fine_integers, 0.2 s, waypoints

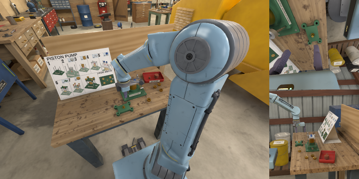R 413 48 142, 1 -1 -100, -100 0 -1, 70. Base. Camera 16 154 573, 67 -28 -69, -38 -92 0
41259,4799,14155,22238,-22172,201,7005,0,0,0

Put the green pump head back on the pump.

39509,6057,9955,22224,-22168,160,7005,55,3,0
